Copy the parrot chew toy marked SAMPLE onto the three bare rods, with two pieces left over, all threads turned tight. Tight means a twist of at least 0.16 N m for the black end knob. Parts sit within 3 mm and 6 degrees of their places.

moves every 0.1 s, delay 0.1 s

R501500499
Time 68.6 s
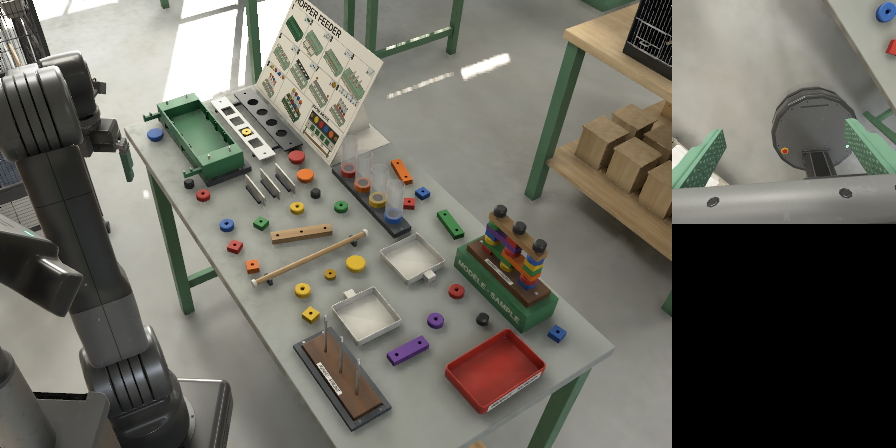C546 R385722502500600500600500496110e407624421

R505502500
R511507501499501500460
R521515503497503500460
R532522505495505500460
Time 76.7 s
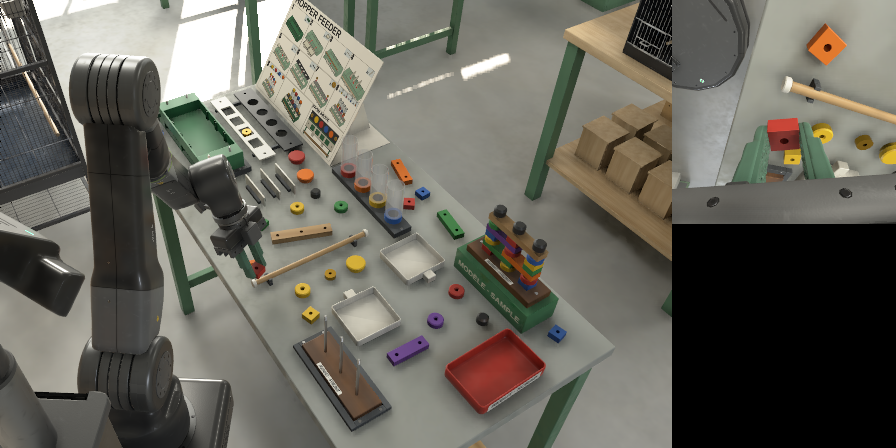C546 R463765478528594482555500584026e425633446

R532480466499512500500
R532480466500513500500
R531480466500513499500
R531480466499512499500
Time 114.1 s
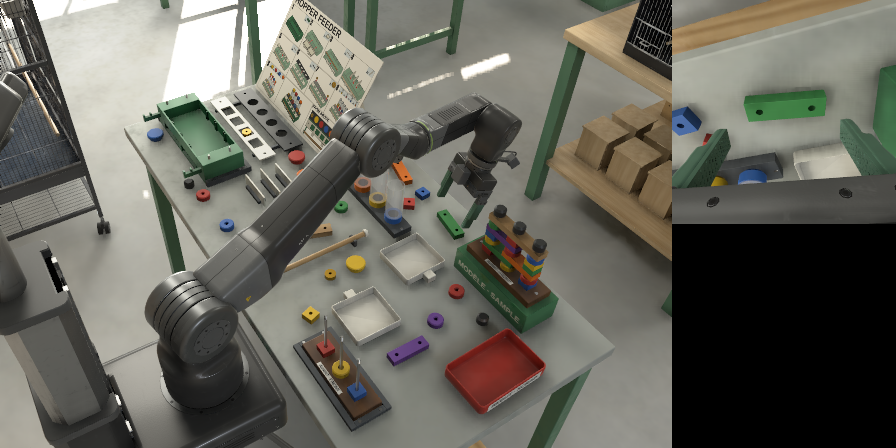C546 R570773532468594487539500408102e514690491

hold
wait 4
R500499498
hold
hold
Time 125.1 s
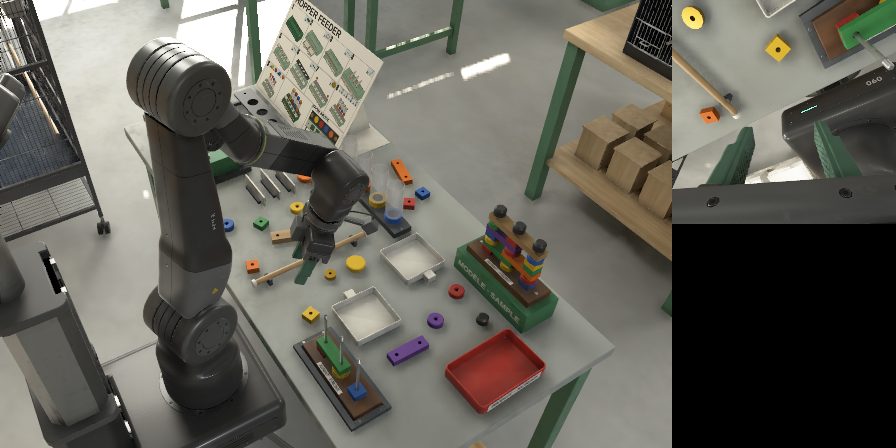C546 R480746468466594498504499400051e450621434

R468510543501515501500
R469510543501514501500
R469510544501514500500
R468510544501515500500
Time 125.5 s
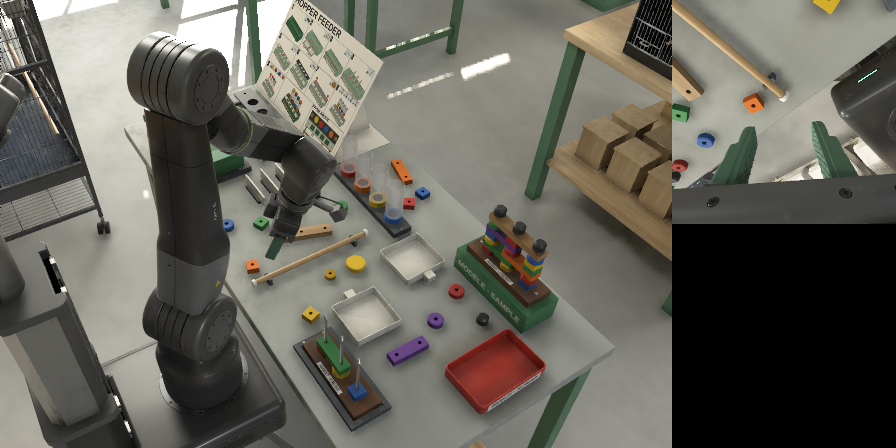C546 R468750484466594504486499401050e449622439

R468509543501515501500
R469509543501515501500
R470510543501515500500
R469510544501515500500
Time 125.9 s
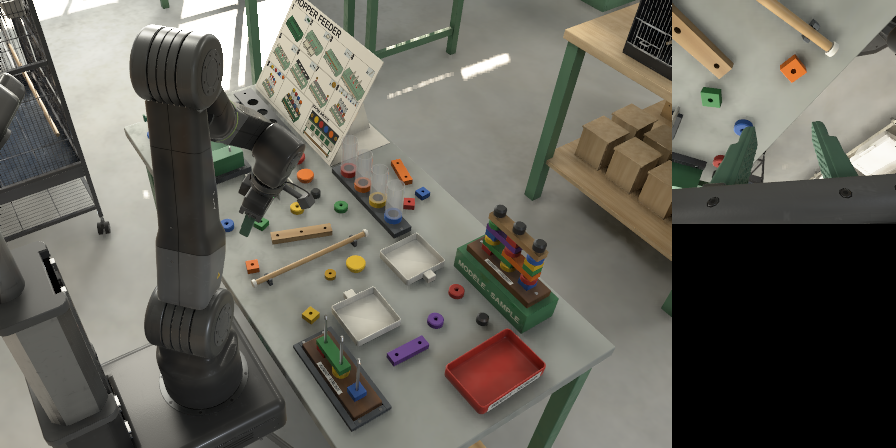C546 R453754506469594513462500408050e446624451

R469510543500515500500
R469510543500514500500
R469509543501514501500
R470509543501515501500
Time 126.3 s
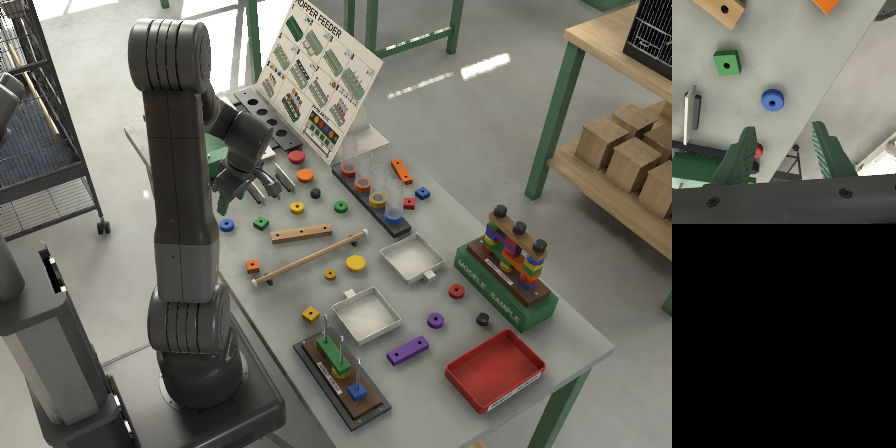C546 R441758523472594518445499417050e442627460

R470510543501515500500
R470510543501515500500
R471511541501514500500
R475516534501514500500
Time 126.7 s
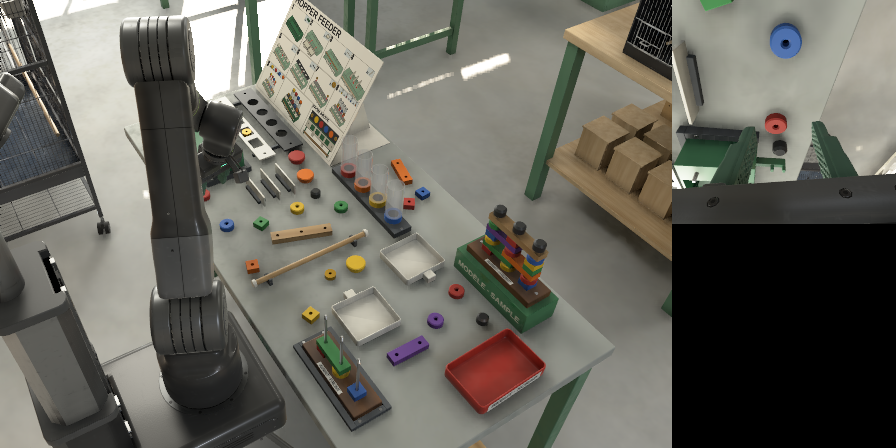C546 R427763545477594525426500433050e432635475

R481522526501513500500
R490521515501510500500
R497515505501506501500
R500507500
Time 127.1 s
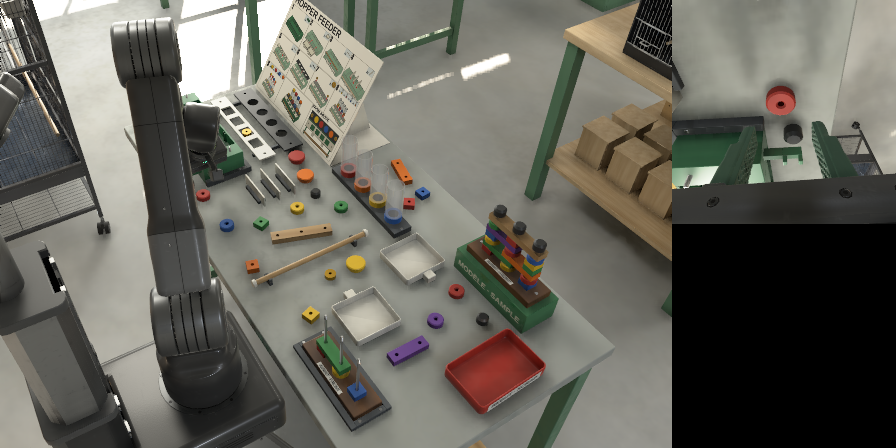C546 R420771555482594528416500445050e427640483

R501503499
hold
hold
R500499499
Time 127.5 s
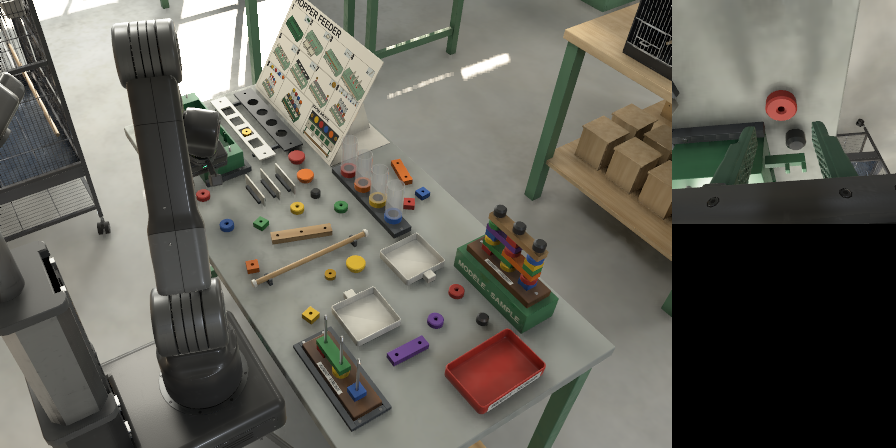C546 R420773555481594529415500447050e427641484

hold
hold
R501499499
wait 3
R501506499
R502513499
R502517499
R501518499
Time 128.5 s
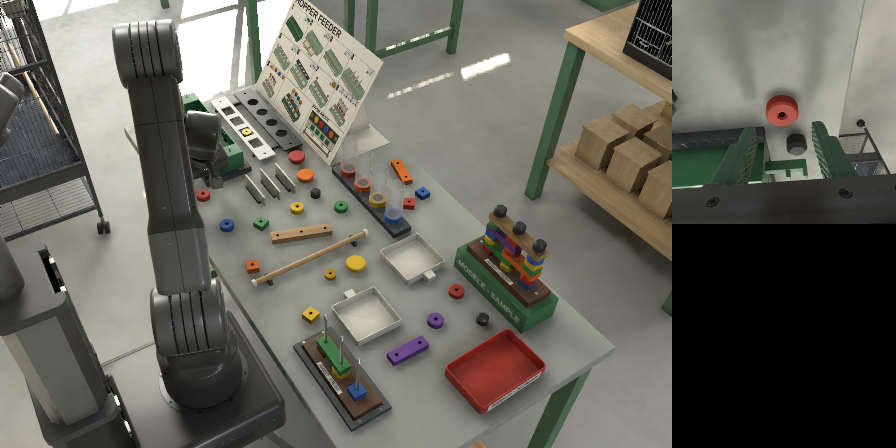C546 R420775555481594529415500447050e426643486

R501516499
R501512499
R500505500
R500501499
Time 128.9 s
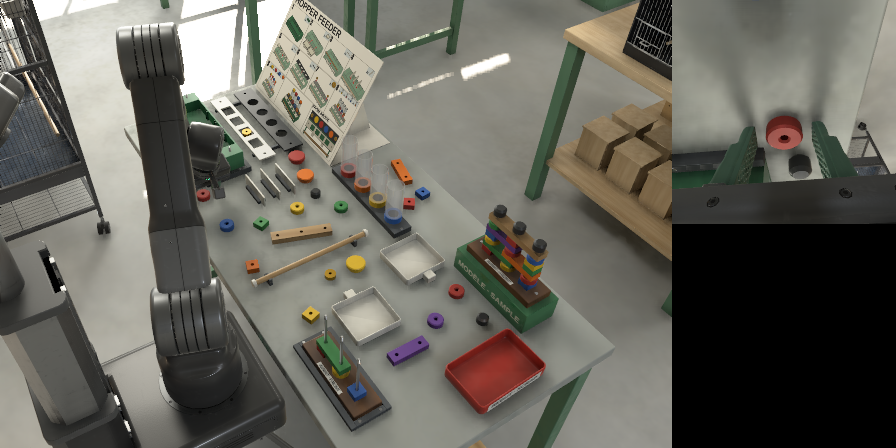C546 R421783555481594529415500447050e426647491

hold
R501499499500501500460
R500499499500501500460
R500500499500500500460
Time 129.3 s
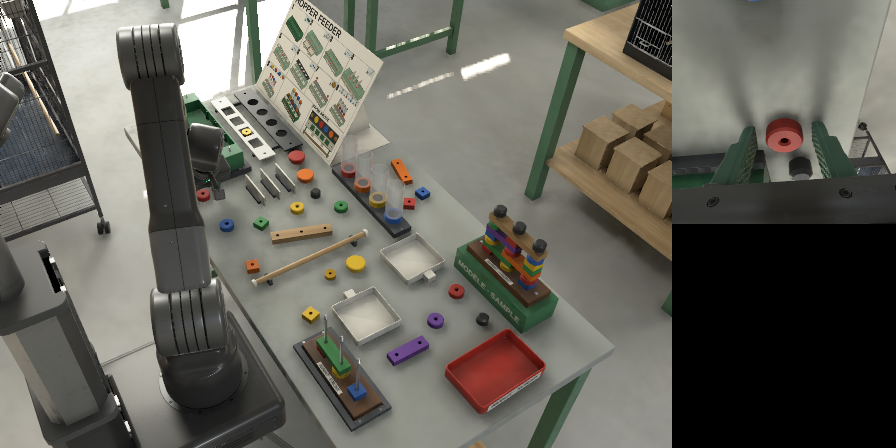C546 R421783555482594529415500448050e425647491

R500500499500499500460
hold
hold
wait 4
R501490500
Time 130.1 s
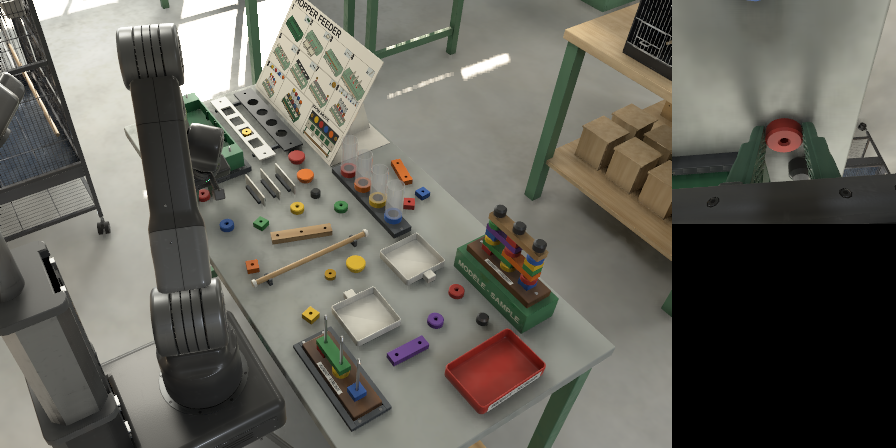C546 R421783555481594529415500447033e426647491

R501479499
R504465494
R507456488
R514458479
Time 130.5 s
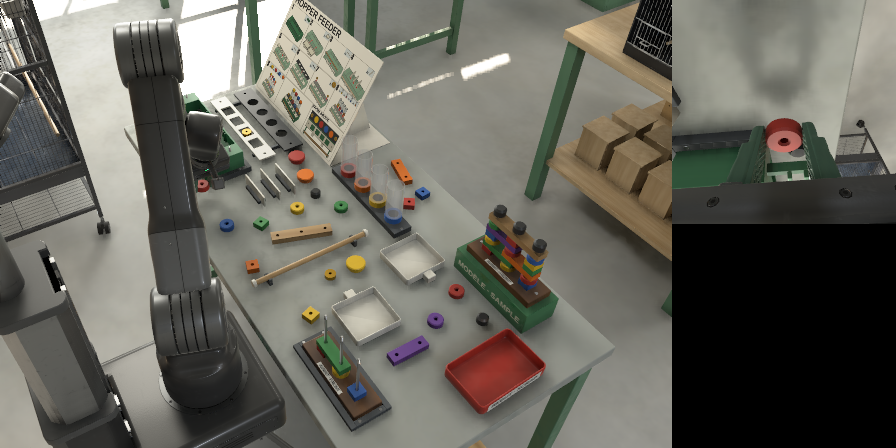C546 R422772553481594529415500447033e427641485

R521467469
R526478462
R528487458
R529492456
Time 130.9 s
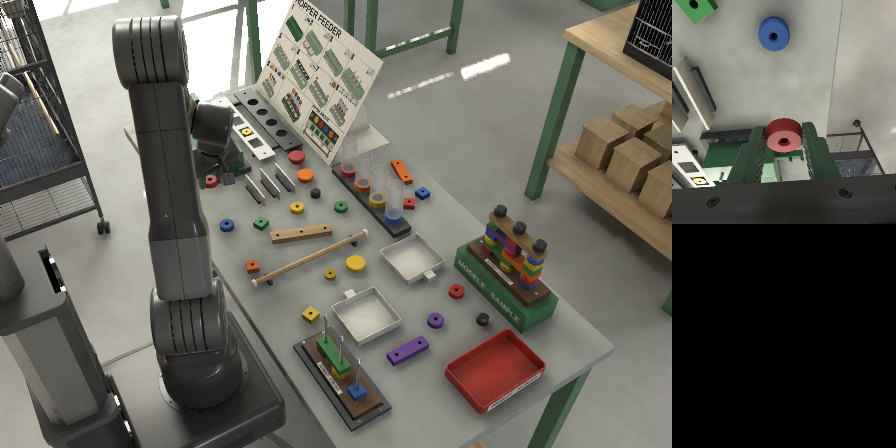C546 R433758536481594530415500447033e435629464

R530493456
R530493456
R530494456
R530494456
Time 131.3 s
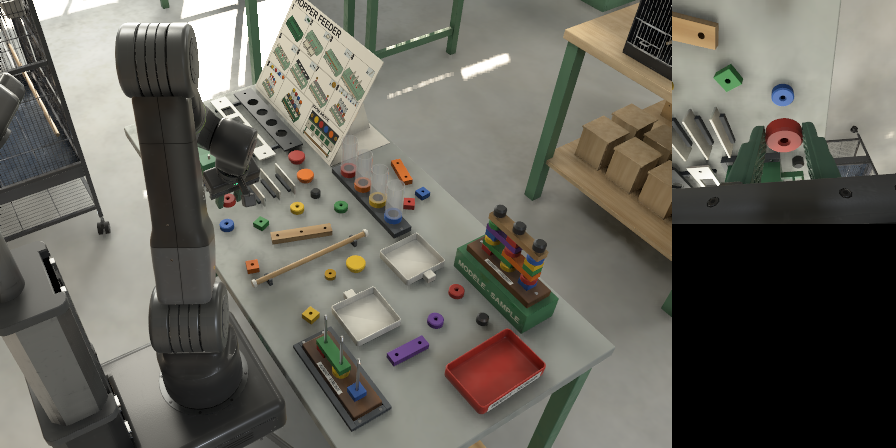C546 R445755517481594530415500447033e441623449

R530493456
R530493456
R530493456
R530494456
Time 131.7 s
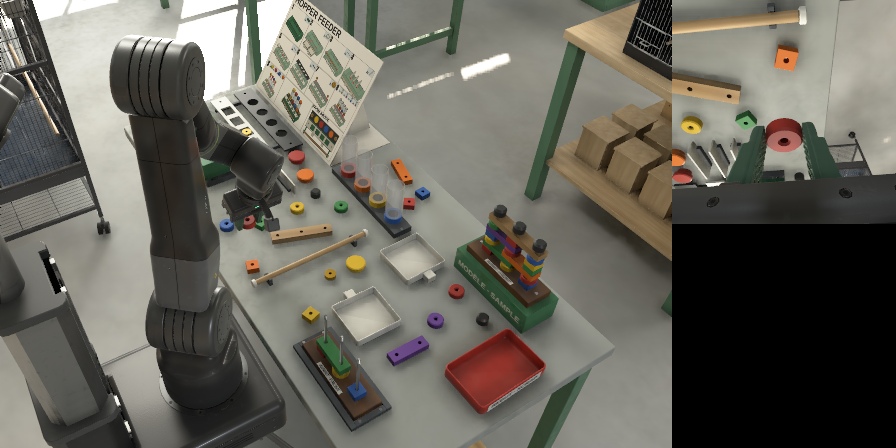C546 R457753500481594530415500447033e443621437

R530494456
R530493456
R530493456
R530494457
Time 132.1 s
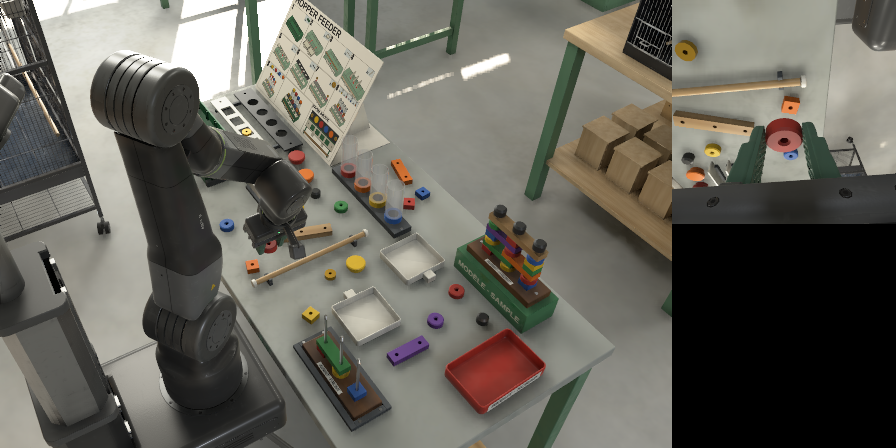C546 R469750480481593530415500447033e442620424

R530494457
R530494456
R531494456
R531493457
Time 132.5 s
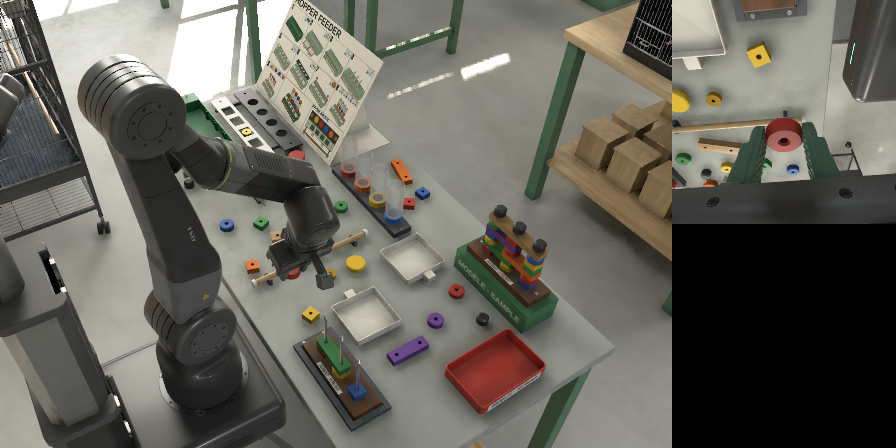C546 R484746458481593530415500447033e438620420

R531493457
R530494456
R531494456
R531493457
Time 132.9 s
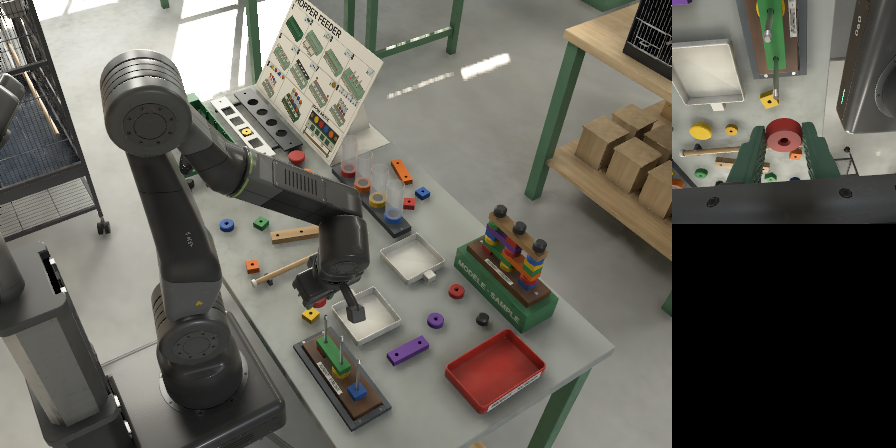C546 R496743439481594530415500447033e444620422

R531494456
R531494456
R530495457
R526504462
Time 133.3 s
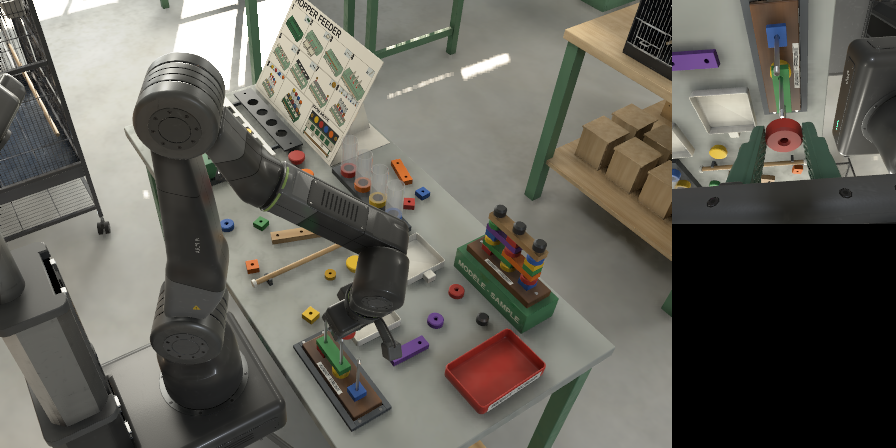C546 R509740420481594530415500447033e455621421

R522513470
R513516483
R505514494
R501508499
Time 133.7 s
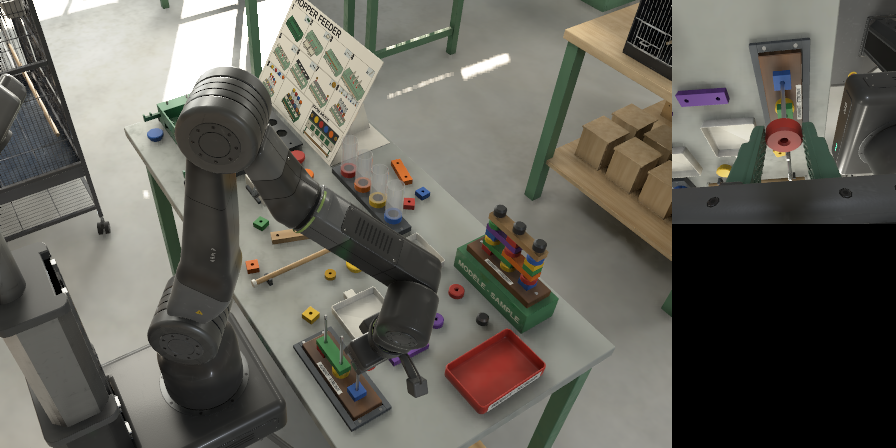C546 R515746411481594529415500447033e467623418

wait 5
R499500501
hold
R499500501
hold
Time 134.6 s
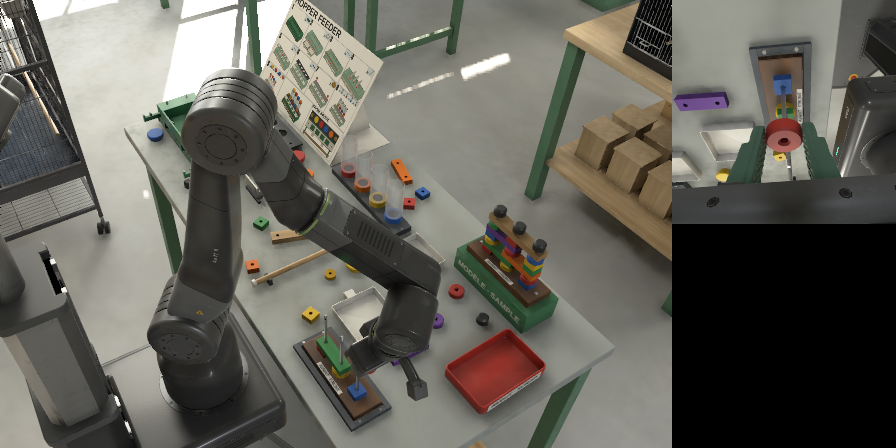C546 R515747411481594529415500447033e468623418

R499499501
R498499502
R495500507
R491502513
R491504512
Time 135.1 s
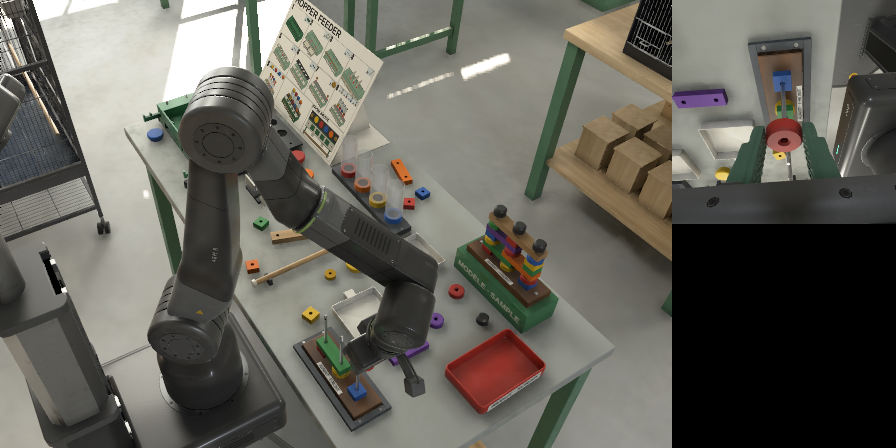C546 R513748414481594529415500447033e466623419

R494505509
R497506505
R499506501
hold
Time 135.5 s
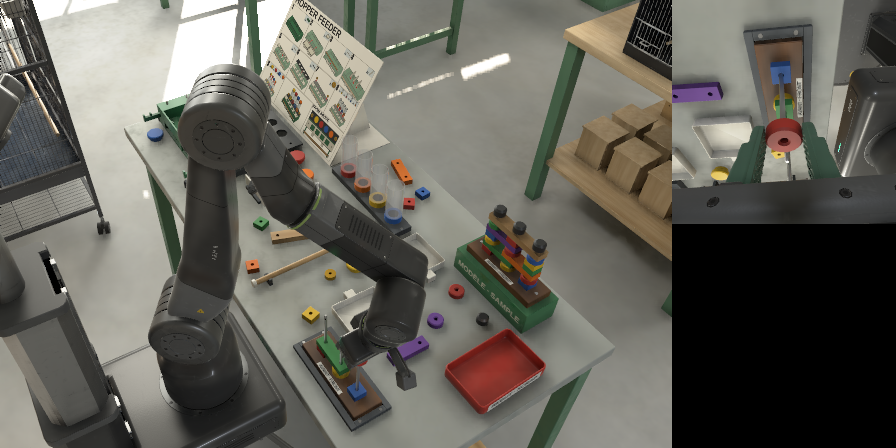C546 R512750416481594529415500447033e467623419

hold
R499500501
hold
R500501501
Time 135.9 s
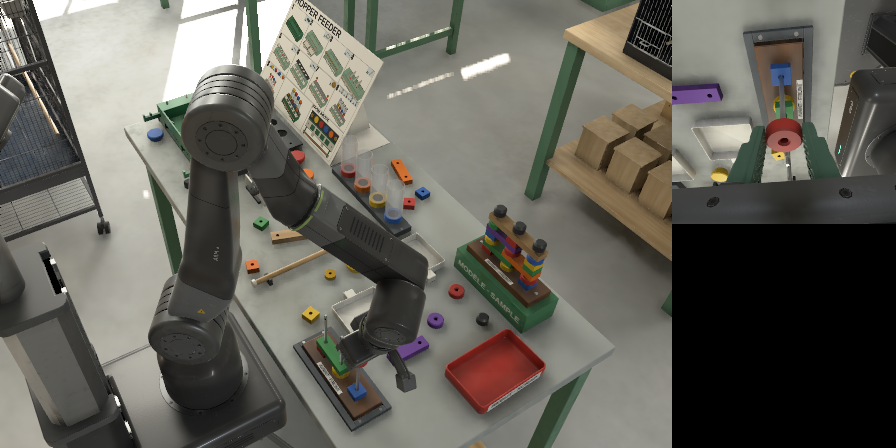C546 R512751416481594529415500447033e467623419

R500509500
R499519500
R499529500
R499536501
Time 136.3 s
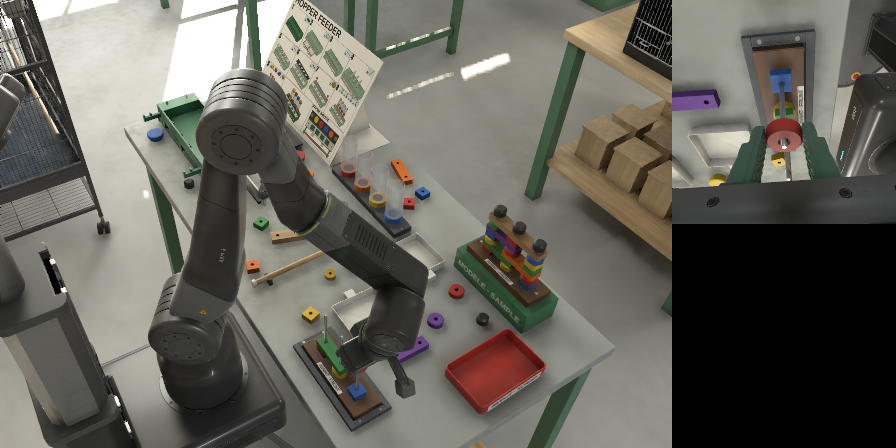C546 R512759416482594529415500447033e475626419

R500537501
R499534501
R499524500
R499513500500501499510
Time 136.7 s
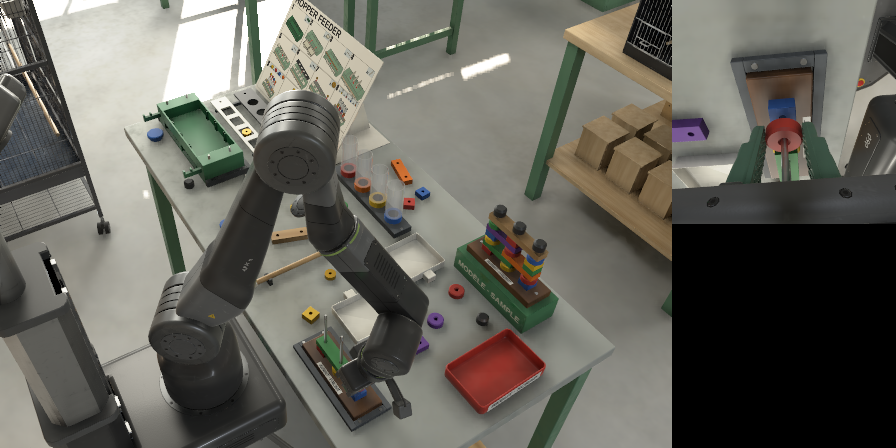C546 R512773416481594529415499447033e490632417

R499506500
hold
hold
hold
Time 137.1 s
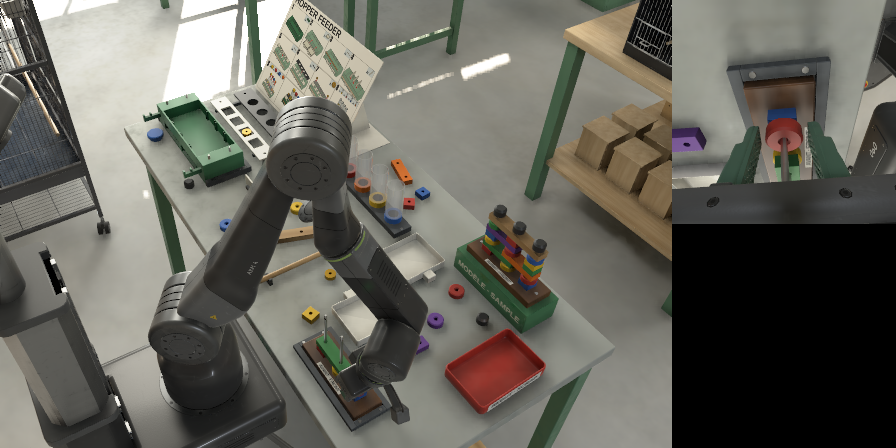C546 R512775416482594529415500448043e492633417

hold
R501490498
R503479495
R503467495
R501458498500499500500
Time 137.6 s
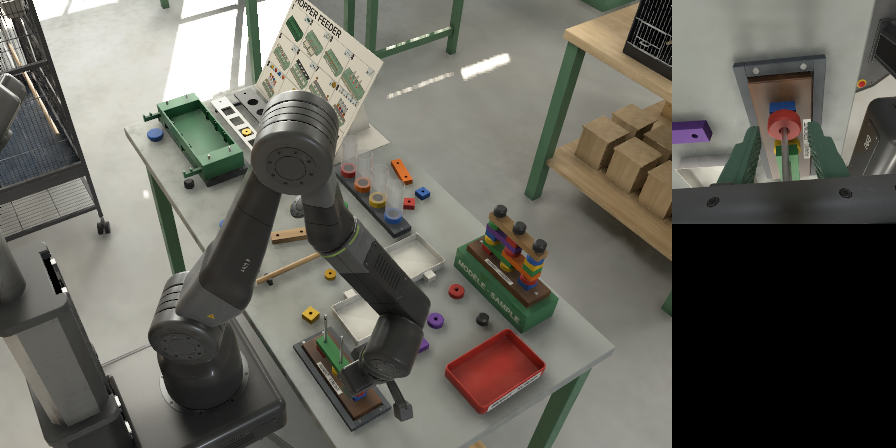C546 R513768415482594529415500448043e487631417

R499451502500495500500
R497450508500490500500
R492458522500486500500
R488470537500483501507
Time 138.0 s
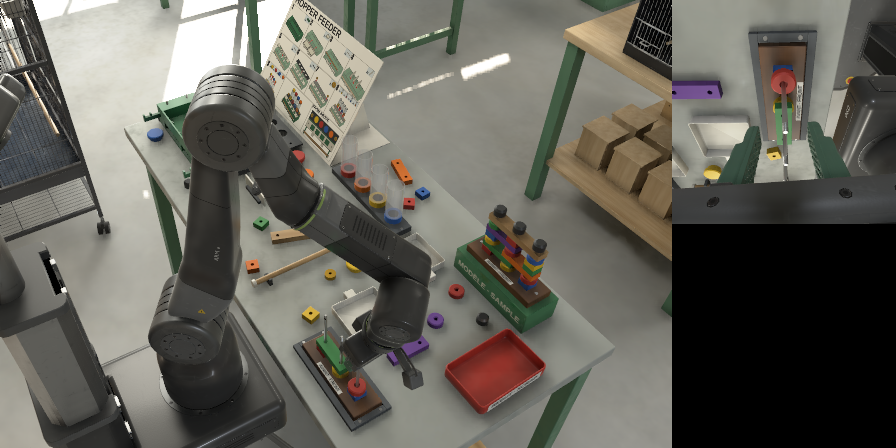C546 R512746419479594526423501437043e463622421

R486487547500484501500
R486501551500486500500
R485507552501487500500
R484508552501487501500
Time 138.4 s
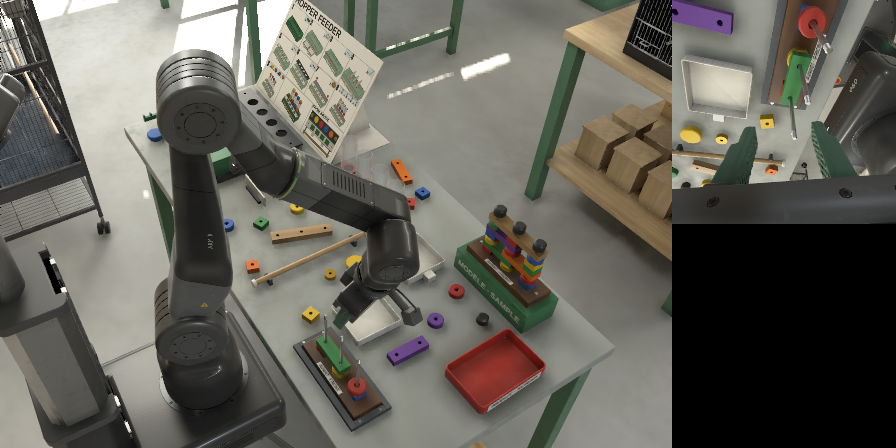C546 R507743437474594521437500422050e457621425

R485509552501488500500
R485509553501488500500
R485509552501488500500
R485510552501488500500
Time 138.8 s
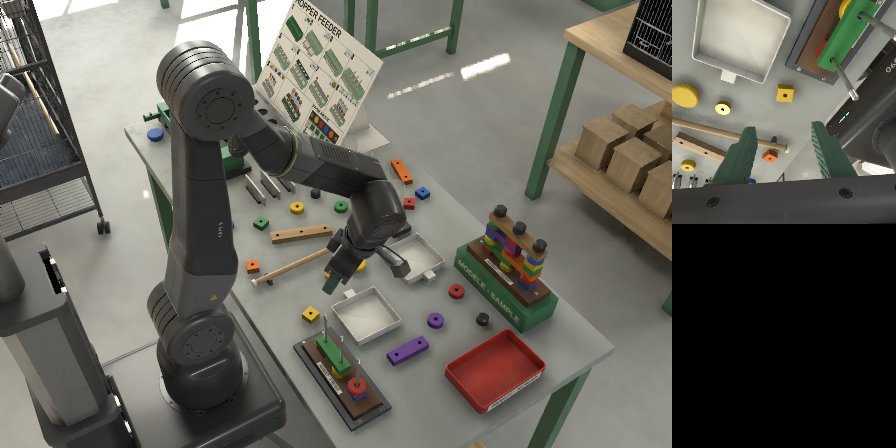C546 R500747460470594515453499412050e458622432

R485509552501488500500
R485509552501487501500
R485509552501488501500
R486510552501488500500
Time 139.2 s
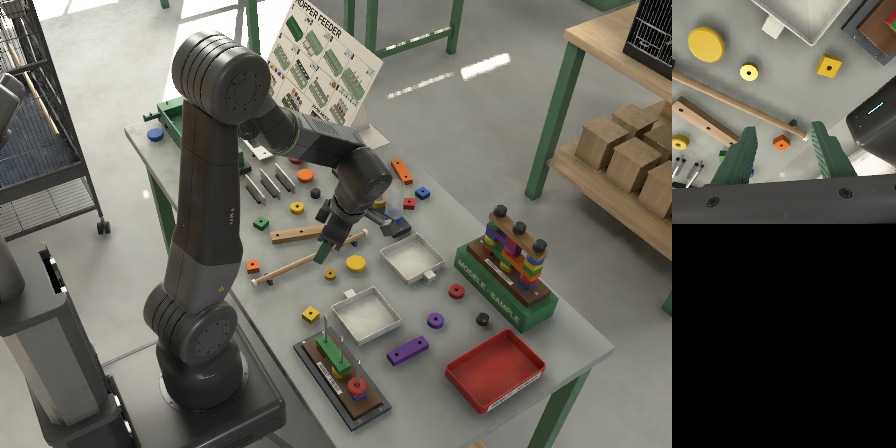C546 R494751486467594509473499404050e463625447

R486509552501488500500
R485509552501488500500
R485510551501488500500
R485510551501487500500
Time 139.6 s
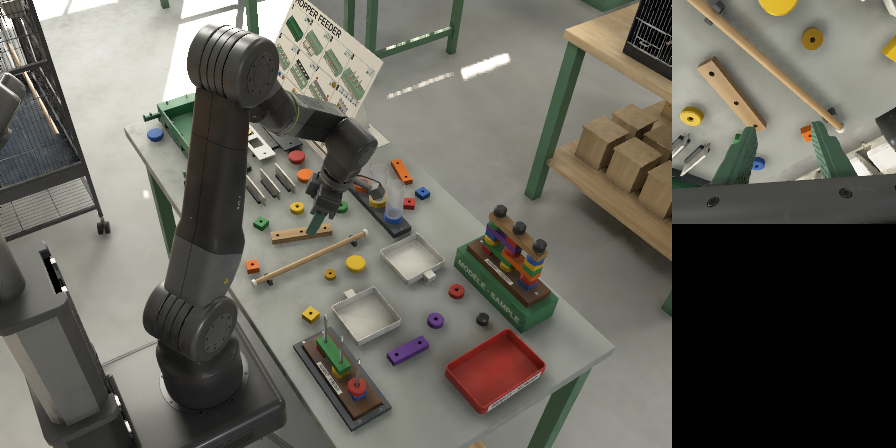C546 R488755509466594503491500400050e464631462

R486509551501487501500
R486509551501488501500
R486511550500488500500
R486514548500487500500
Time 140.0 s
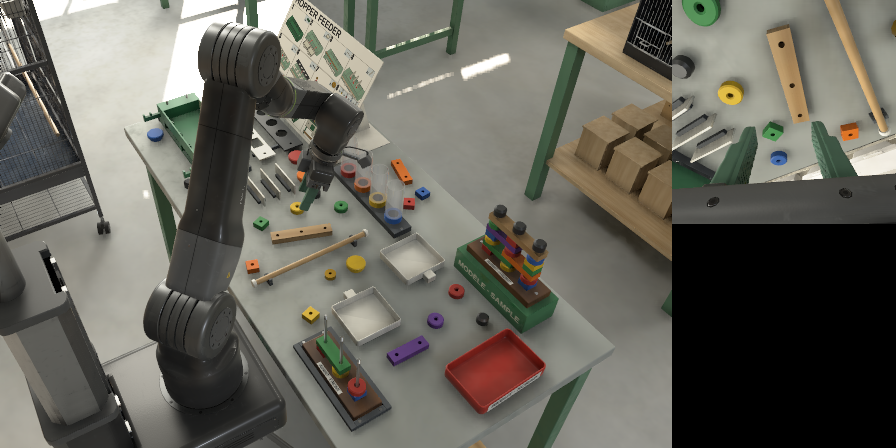C546 R482760532466594496511499401050e463639479

R489522538501487500500
R493529525501488500500
R497525512501492500500
R499517503501496500500
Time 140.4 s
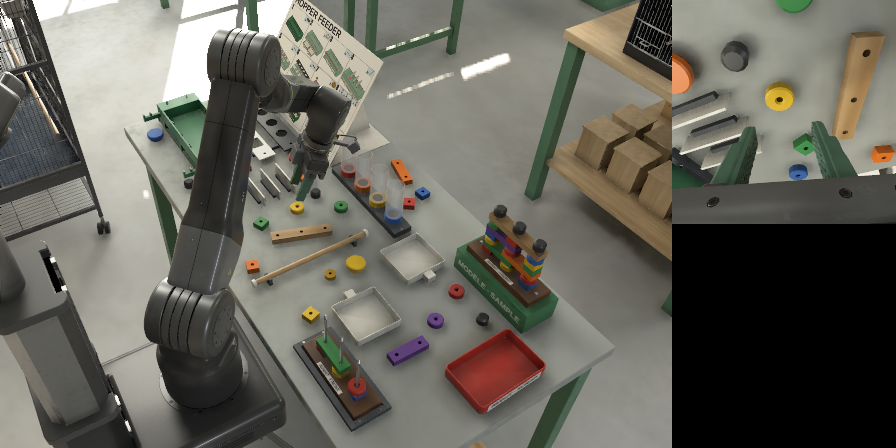C546 R479770544467594490528499404050e463650493

R499508499501498500500
hold
hold
hold
hold
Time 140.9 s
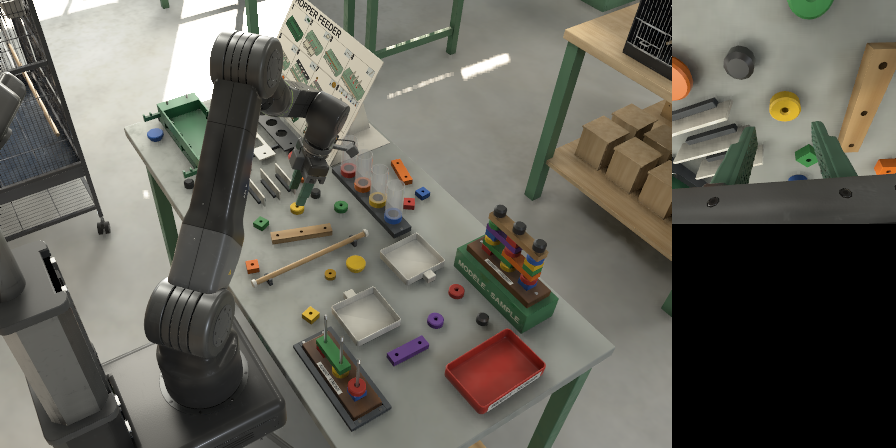C546 R479773544467594490529500404050e464651494

R500499498
R501499497
hold
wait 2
R499505498
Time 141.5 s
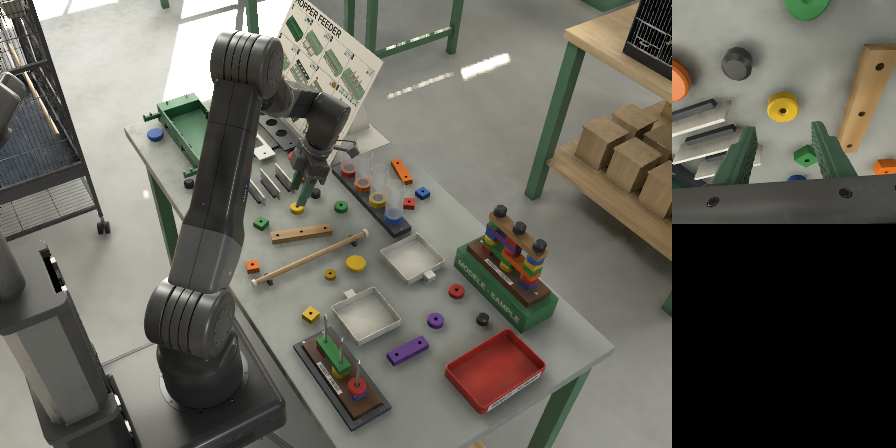C546 R479773544467594490529500404050e464651494

R499512498
R499517498
R500518499
R500516499
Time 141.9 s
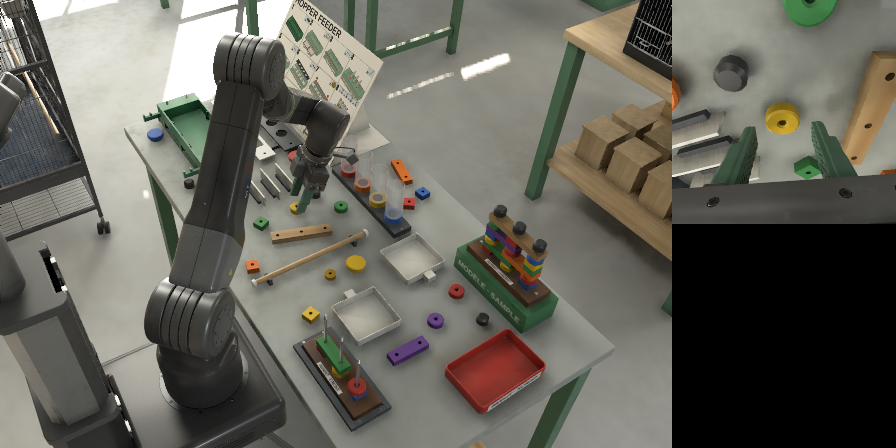C546 R479779544467594490529500404050e464653496

R500511499
R499505498
hold
R500499499
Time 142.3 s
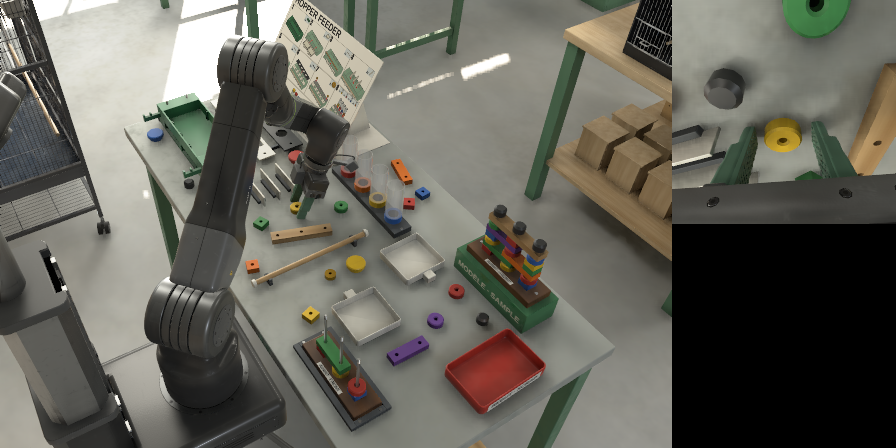C546 R479783543467594490529500404050e465656499

R500499499500500500460
R500499499500500500460
R500499499500500500460
R500499499500500500460
hold
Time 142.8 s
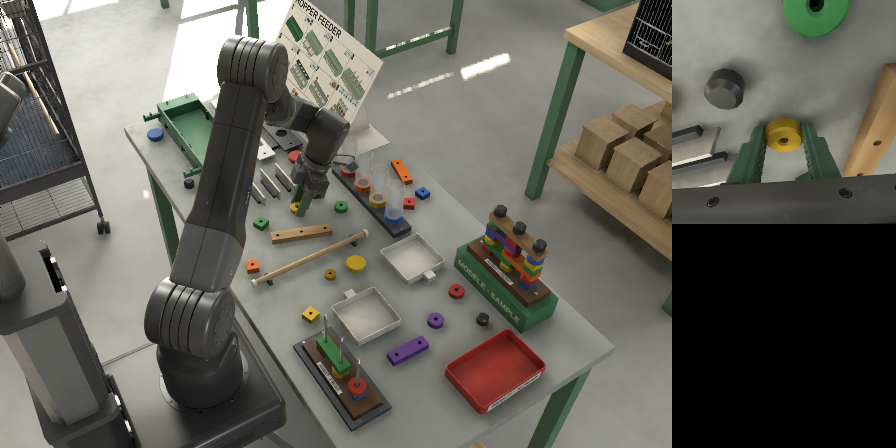C546 R479783544467594490529500404032e465657499

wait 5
R500490497
R501480493501499500500
R505475478501497500500
R508475463500496500500
